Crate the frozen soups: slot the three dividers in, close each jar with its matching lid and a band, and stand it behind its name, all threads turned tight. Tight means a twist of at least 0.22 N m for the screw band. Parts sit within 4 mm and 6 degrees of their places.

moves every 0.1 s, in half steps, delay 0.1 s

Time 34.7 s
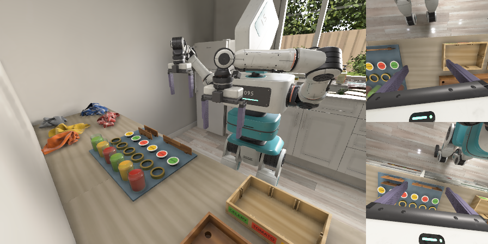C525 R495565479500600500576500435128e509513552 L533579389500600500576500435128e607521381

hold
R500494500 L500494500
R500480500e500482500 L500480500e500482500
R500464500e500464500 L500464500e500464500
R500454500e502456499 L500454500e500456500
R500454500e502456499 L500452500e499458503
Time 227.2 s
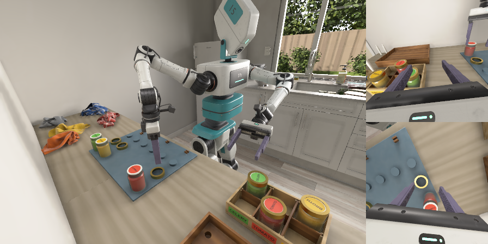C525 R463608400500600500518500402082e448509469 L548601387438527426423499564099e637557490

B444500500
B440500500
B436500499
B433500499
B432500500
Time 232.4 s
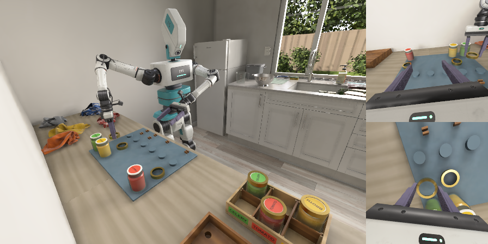C525 R381620485500600500546500411067e366513549 L466600472437527427424499565099e557557572

R456428459502434499500
R427474428502436499500
R421502419500440500500
R434508436499446503500
R459512462499458503500
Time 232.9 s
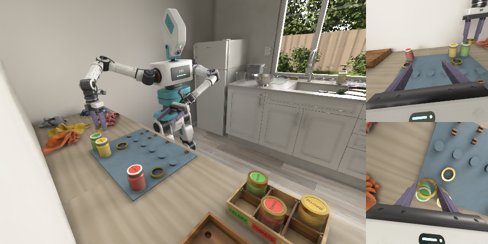C525 R366608470502600501588499453067e364521541 L466601472437527427424499565099e557556572

R483518483499472503500
R493514494499486503500
R497506499
hold
hold
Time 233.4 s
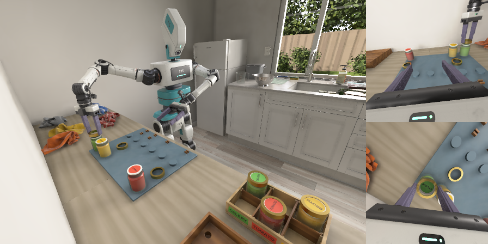C525 R362610467500600500595500470067e364523539 L466600472437527427424499565099e557556572

hold
R502510499
R502518499
R500520500
R500516500
R500512500
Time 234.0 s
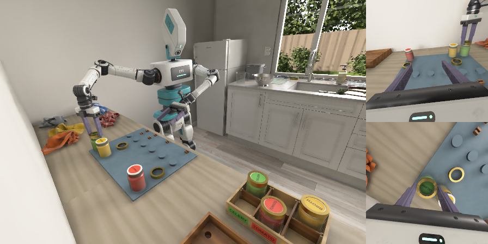C525 R362614467500600500595500470067e364524538 L466600472437527427424499565099e557556572

hold
hold
hold
R497504499498522501500
R497506499498548501500e500498500
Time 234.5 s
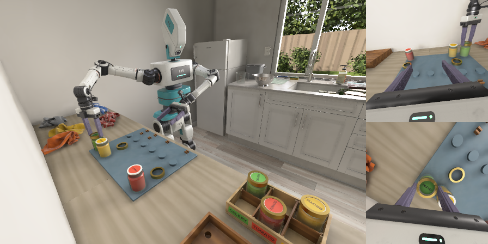C525 R363614466500600500591500459067e364524538 L466600472437526427424499565099e557556572

R498506501500576500500
R498506501502596499500
R498506501499604498500
R498506501499604498500
R498506501500604500500
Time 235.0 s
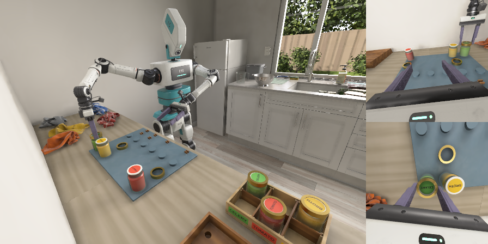C525 R362615467500600500523500403067e366520537 L466600472437526427424499565099e557557572

R500506500500606500500e509486490
R500506500500606500500
R500506500500606500500
R500506500499606498500
R500506500499604498500
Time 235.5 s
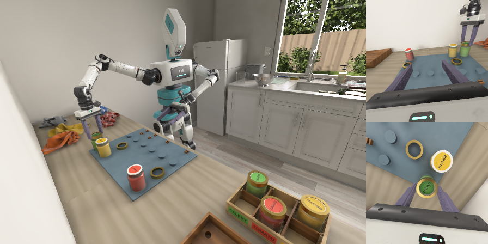C525 R362615467500600500438500422067e369515534 L466600472437526427424499565099e557556572

R500506500500604500500
R500506500500606500500
R500506500502606499500
R500506500502604499500
R502506499500604500500e519482484
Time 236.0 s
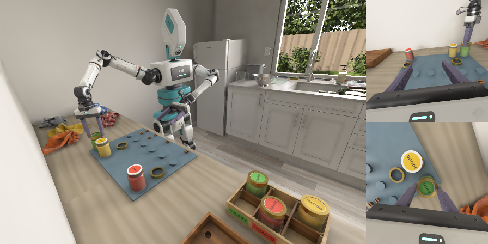C525 R363615467500600500400500510067e375508530 L466600472437526427424499565099e557556572

R502506499500606500500
R503506501501606497500
R503506501501606497500
R502506499502606499500
R502506499502604499500
